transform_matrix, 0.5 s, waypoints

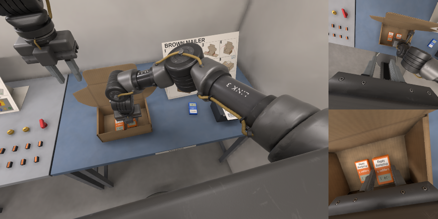R 541 43 867, 21 0 -98, -1 -100 0, 43. L 502 163 1215, 0 0 -100, -5 -100 0, 37. Base. Head -14 55. Camera 119 -18 1529, 55 -14 -82, -24 -97 0
right matrix: 0.978 -0.011 0.207 0.541 -0.010 -1.000 -0.005 0.043 0.207 0.002 -0.978 0.867; gripper: 0.043
left matrix: 0.999 -0.046 0.000 0.502 -0.046 -0.999 -0.002 0.163 0.000 0.002 -1.000 1.215; gripper: 0.037
base: 0.000 0.000 0.000
head: -0.246 0.967

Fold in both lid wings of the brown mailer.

right matrix: 0.880 0.380 0.285 0.545 0.398 -0.917 -0.009 0.032 0.258 0.121 -0.958 0.955; gripper: 0.040
left matrix: 0.679 -0.734 0.003 0.562 -0.729 -0.675 -0.111 0.203 0.084 0.073 -0.994 1.165; gripper: 0.040
